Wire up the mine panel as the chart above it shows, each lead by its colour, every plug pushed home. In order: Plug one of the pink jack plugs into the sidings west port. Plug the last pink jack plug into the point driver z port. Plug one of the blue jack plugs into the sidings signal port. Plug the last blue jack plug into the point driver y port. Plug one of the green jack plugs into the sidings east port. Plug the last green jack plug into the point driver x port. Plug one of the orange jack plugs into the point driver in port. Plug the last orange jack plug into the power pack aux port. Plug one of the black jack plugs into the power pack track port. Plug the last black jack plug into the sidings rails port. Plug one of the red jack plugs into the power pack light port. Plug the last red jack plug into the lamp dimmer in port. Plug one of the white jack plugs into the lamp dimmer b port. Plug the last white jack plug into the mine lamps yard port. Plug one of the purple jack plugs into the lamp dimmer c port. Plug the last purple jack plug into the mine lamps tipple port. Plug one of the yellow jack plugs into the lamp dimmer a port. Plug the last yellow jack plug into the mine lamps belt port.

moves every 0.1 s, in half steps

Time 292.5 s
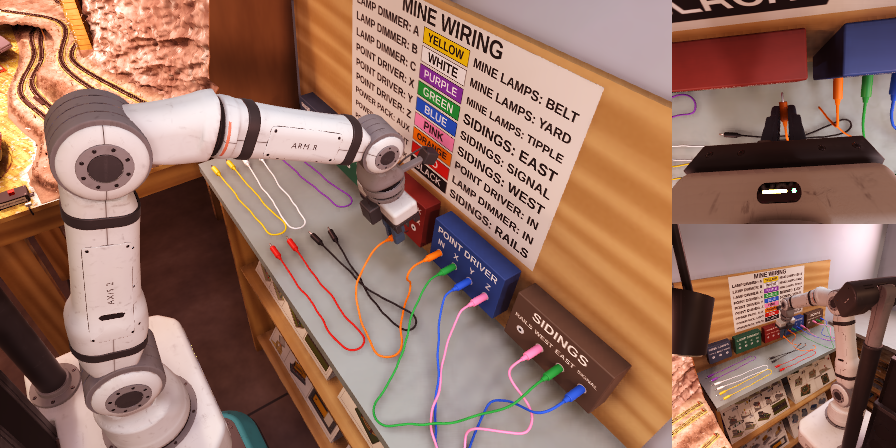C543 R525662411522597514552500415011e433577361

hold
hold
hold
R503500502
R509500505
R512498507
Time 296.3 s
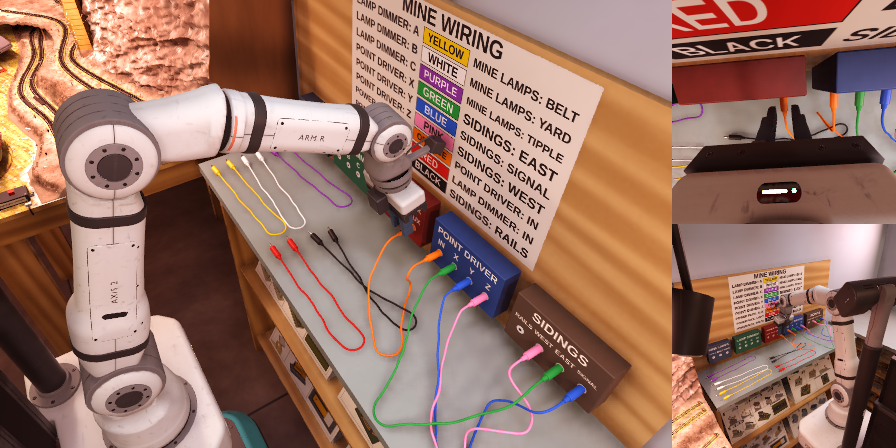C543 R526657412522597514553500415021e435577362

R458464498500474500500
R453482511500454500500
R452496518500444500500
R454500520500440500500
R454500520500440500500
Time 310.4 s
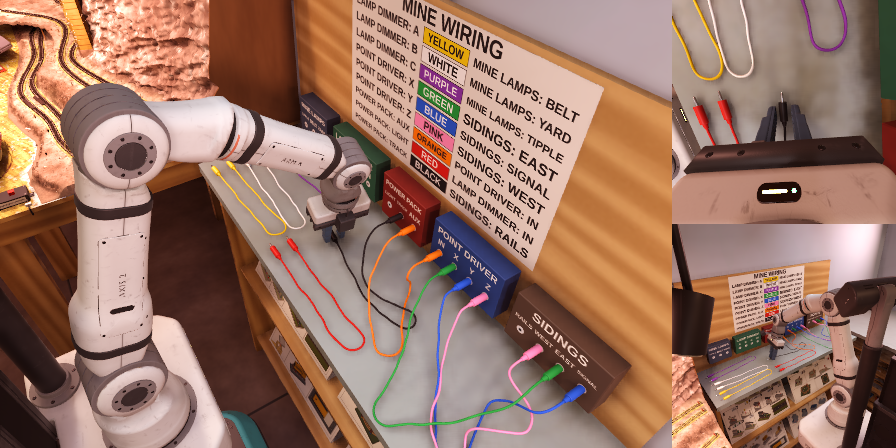C543 R495681429490597524592500540021e436578368

hold
hold
hold
hold
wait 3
R498490499
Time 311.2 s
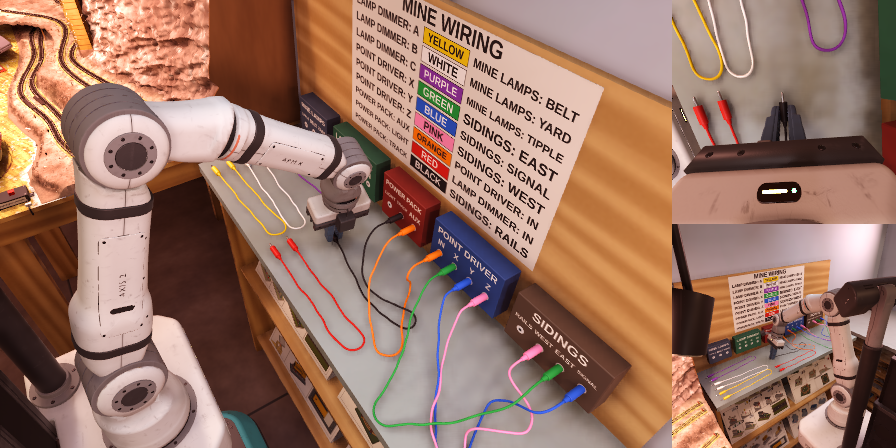C543 R495681429490597524592500540011e436578368

R498476499
R500456500
R503438500
R505416494500504500500
R511410483500508500500
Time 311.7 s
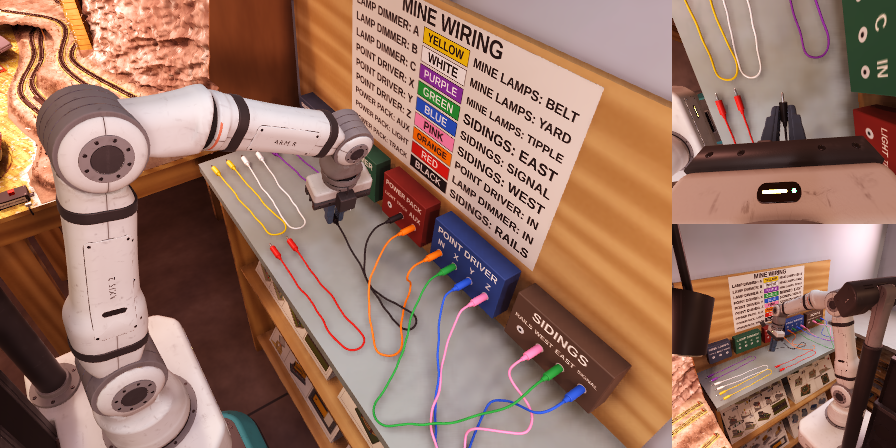C543 R495665428490597524593500538011e431576364

R532434454500522500500
R553468427500538500500
R565488411500546500500
R566494407500548500500
R566498407498548499500
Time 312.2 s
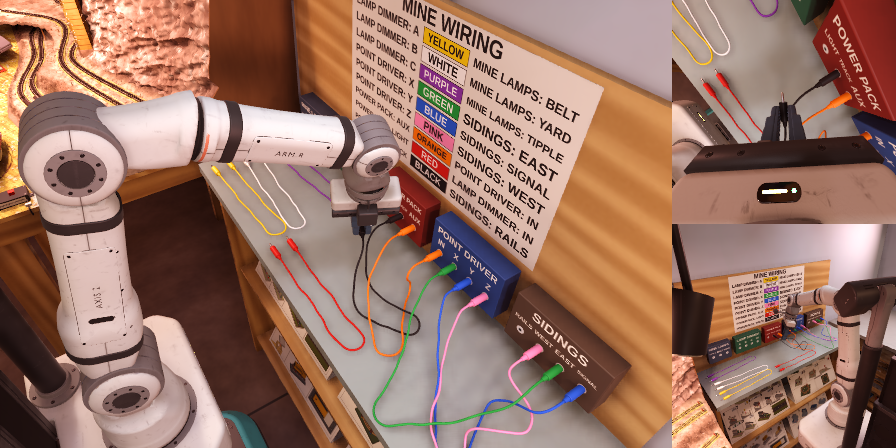C543 R510658408499596527600500503011e428575358

R566498407497548500500
R568498408497548500500
R569498407498550499500
R568498405498550499500
R568498405498548499500
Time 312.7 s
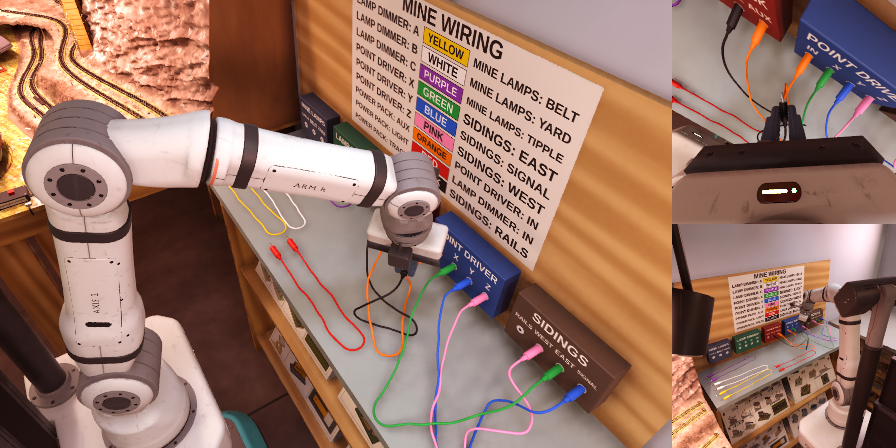C543 R526657385509597524593500463011e433576354

R568498405498548499500
R568496405498548499500
R568498405498548499500
R571500408498548499500
R573506420498546499500
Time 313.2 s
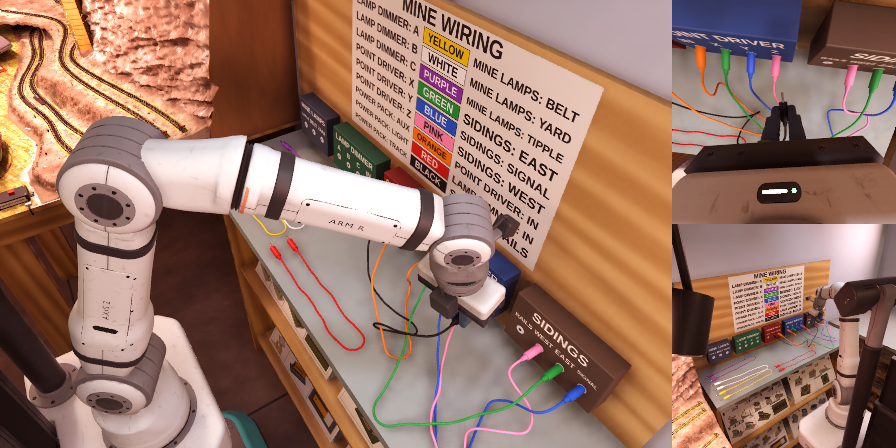C543 R546656358520597517565500424011e442578350

R575516437500540500500
R565524470500526500500
R548526497498512499500
R528520510
R515512507
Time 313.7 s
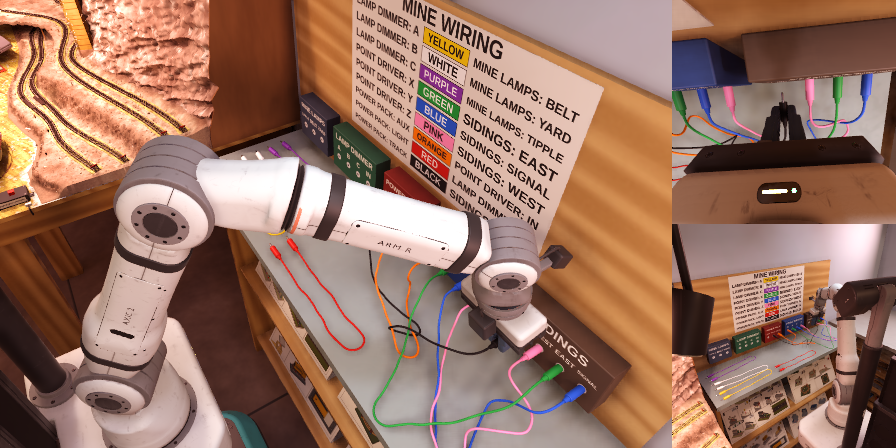C543 R559661353522597513552500415011e455583349

R506504502
hold
hold
hold
R505500504
R509500507
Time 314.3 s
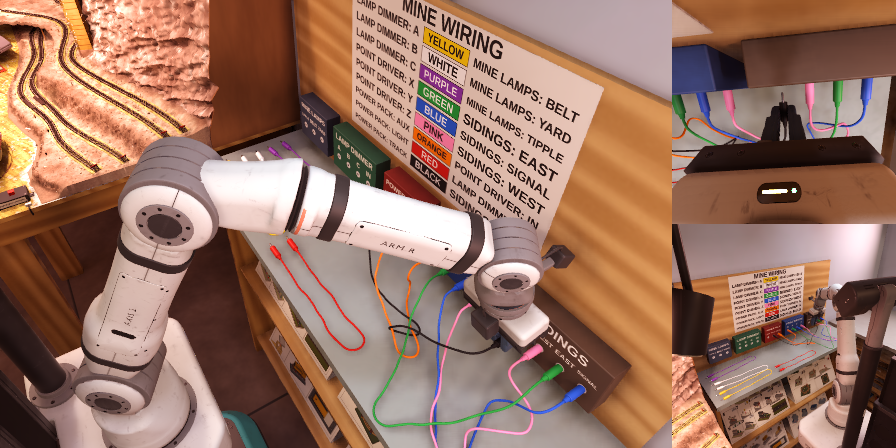C543 R560662354522597513552500415011e456584349

R513502510
R514500508
R515498510
R518500512
R520500513
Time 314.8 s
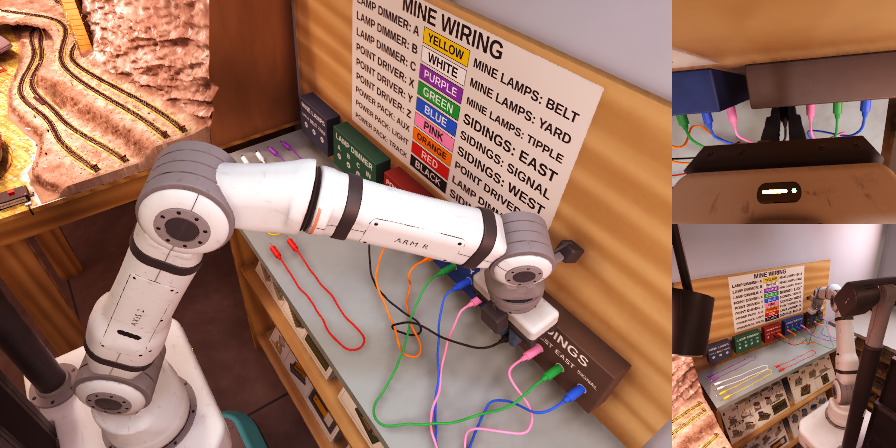C543 R564662356522597513552500415011e460586350

R520500513
R517500511
hold
hold
R505500504
R498500499
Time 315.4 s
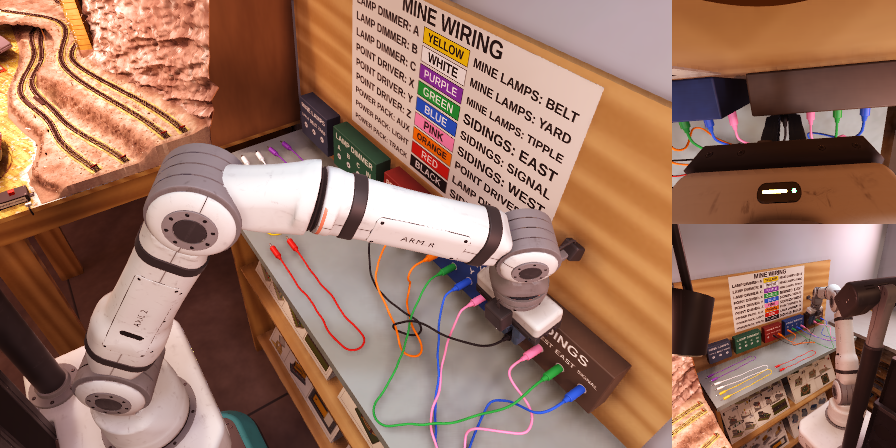C543 R565662357521597513552500415011e461587350

R497500498
hold
hold
R497500498499500502515
R497500498499500502510
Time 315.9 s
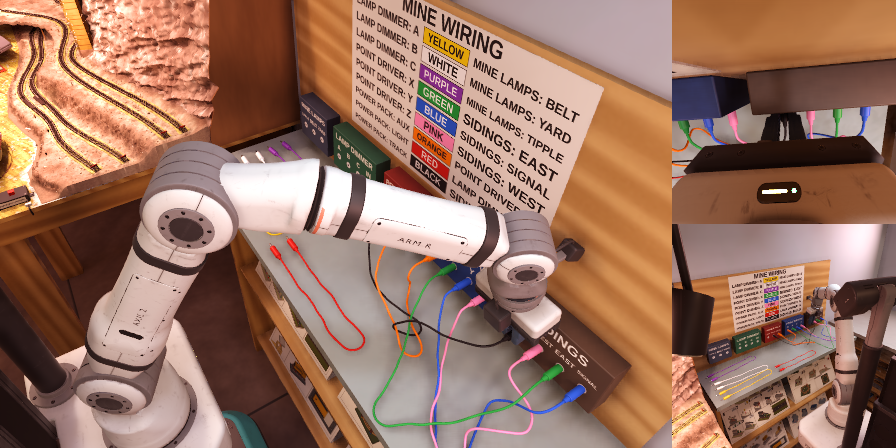C543 R564662357522597513552500415013e460586350

hold
hold
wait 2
R494490498
R488478496
R471462495500496500500
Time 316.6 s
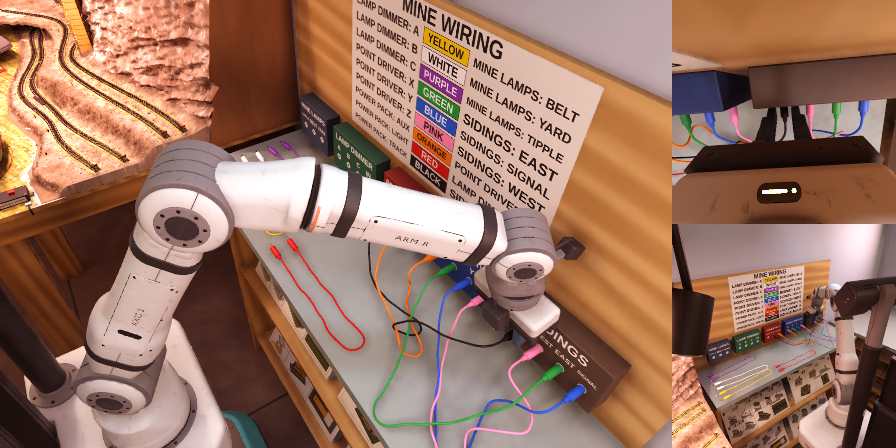C543 R563660356522597513552500415021e459585350

R452456503502488501500
R431468529500474500500
R417492556500460500500
R412506573500454500500
R412508573502452501500
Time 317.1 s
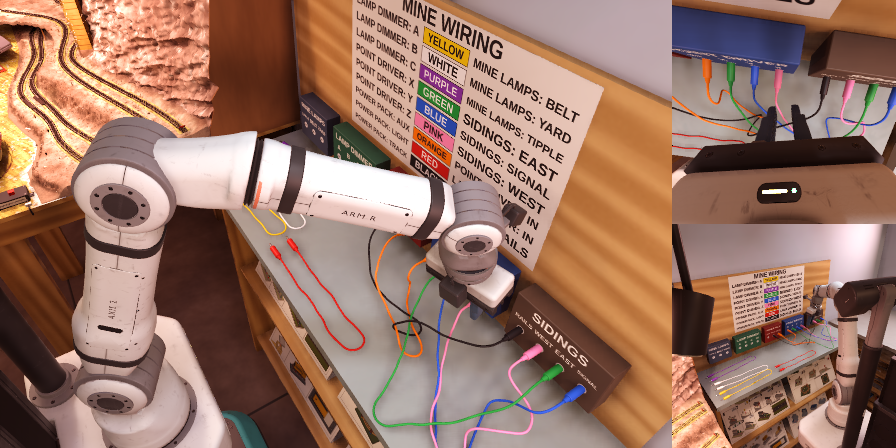C543 R547655364519597518570499428021e443579351

R410508571502452501500
R409508573502452501500
R410506574502452501500
R410508574500450500500
R410508574500452500500
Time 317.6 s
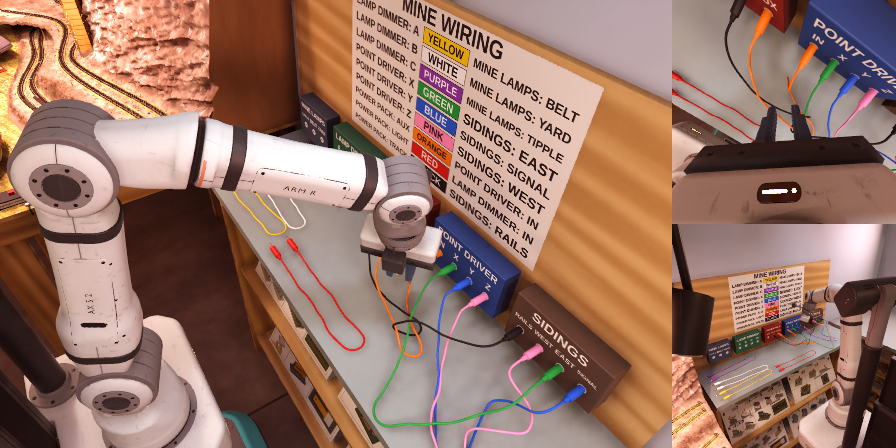C543 R521657385509597524595499469021e428575353

R410508574502452501500
R412508573500452503500
R412508573500452503500
R410508571502452501500
R410506571502452501500
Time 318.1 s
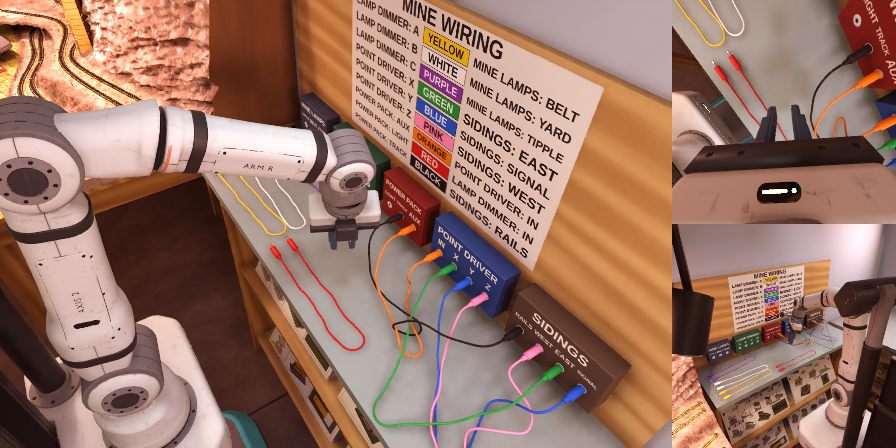C543 R497659404497597525599500512021e418574353

R412506573502452501500
R414510572502454501500
R425520563502458501500
R439532551502466501500
R464532530502480501500
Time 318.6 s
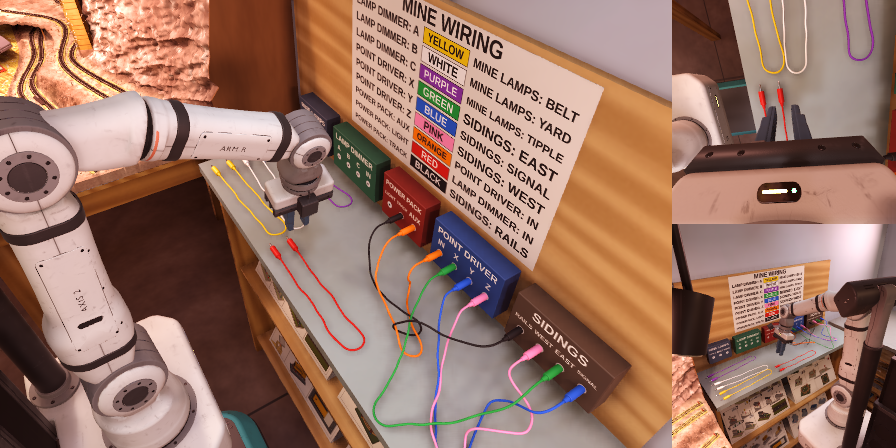C543 R478663420488597523588500547021e416574353

R484526513
R498514503500498500500
hold
hold
hold
R500506500
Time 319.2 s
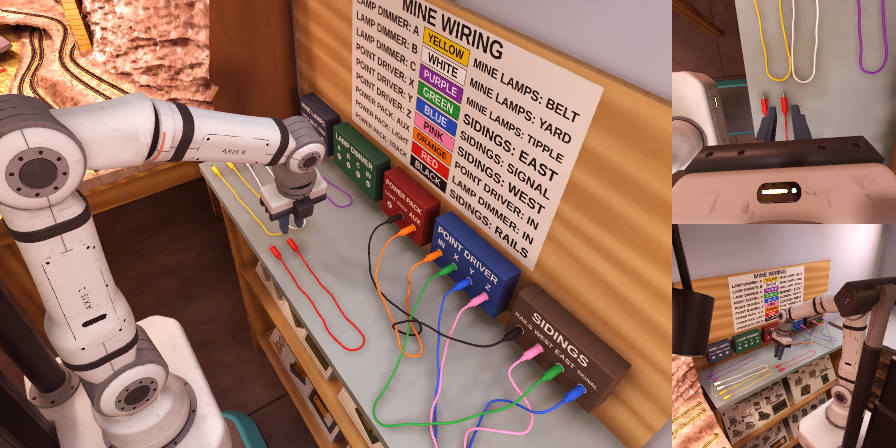C543 R474667423487597522585500552021e417574355

R500516500
R500530500
R500540500
R500544500
R500544500
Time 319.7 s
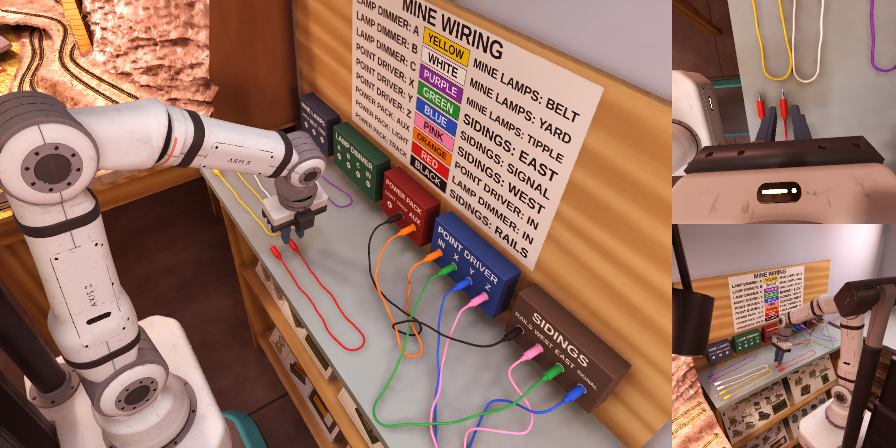C543 R474676423487597522585500552021e420574357

R499534502
R500520500
R500508500
hold
hold
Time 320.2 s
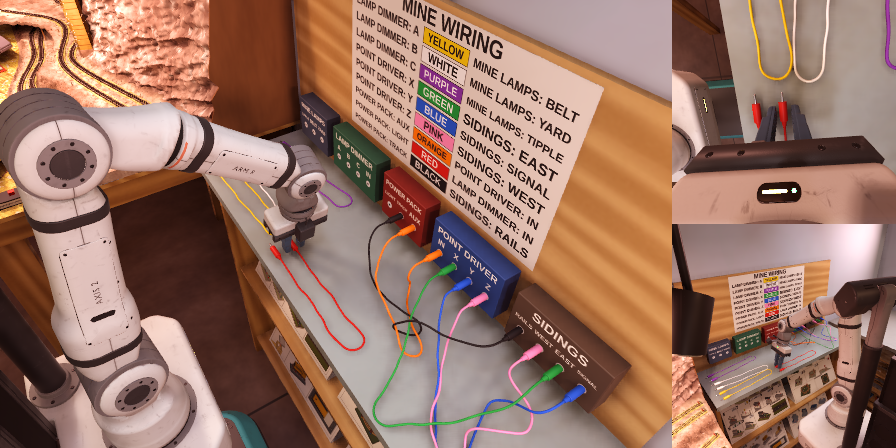C543 R474681423487597522585500552021e422575359

R500498500500500500479
hold
hold
hold
hold
hold
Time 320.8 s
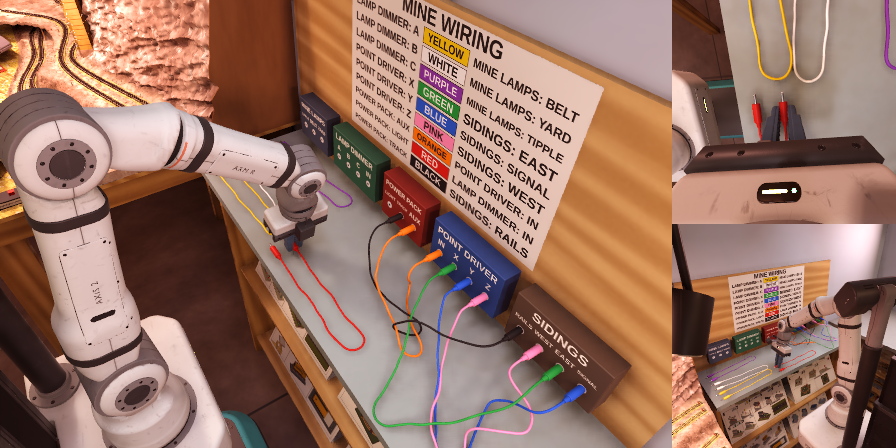C543 R474681423487597522585500552011e422575359

R500486500
R500470500
R500442500
R503422500500506500500
R516426500500524500500
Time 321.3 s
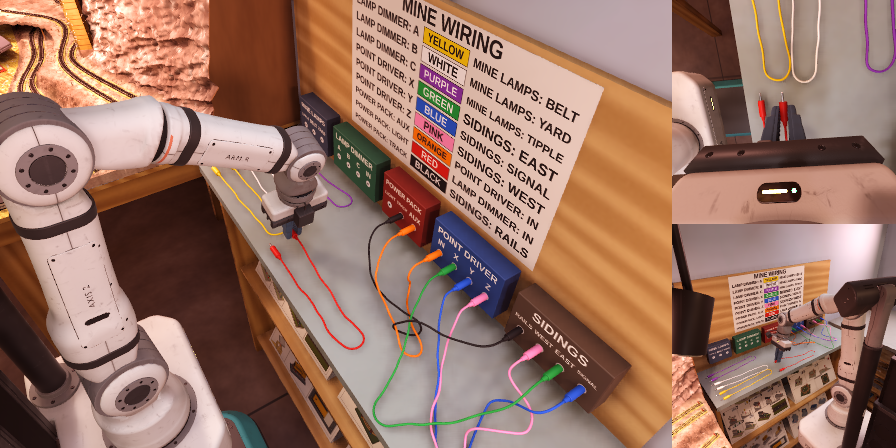C543 R475672423487597522585500552011e418574355

R531448499499542502500
R541470500499552502500
R543484501500558500500
R543490501500560497500
R544490499498560499500
